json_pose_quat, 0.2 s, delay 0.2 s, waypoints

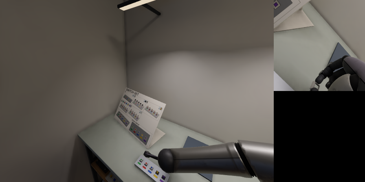R 476 -120 44, 4 5 -100, 82 -57 0, 5, tips 14 25 91, 16 48 93, 5 37 56, -8 35 50. Base. Camera 143 5 563, 93 7 -36, 7 -100 0
{"arm": {"position": [0.476, -0.120, 0.044], "rotation": [0.013, -0.886, -0.462, -0.030], "gripper": 0.005, "thumb": [0.014, 0.025, 0.091], "index": [0.016, 0.048, 0.093], "middle": [0.005, 0.037, 0.056], "ring": [-0.008, 0.035, 0.050]}, "base": [0.000, 0.000, 0.000]}

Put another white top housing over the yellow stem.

{"arm": {"position": [0.458, -0.074, 0.027], "rotation": [0.015, -0.888, -0.459, -0.026], "gripper": 0.000, "thumb": [0.015, 0.030, 0.089], "index": [0.016, 0.043, 0.090]}}
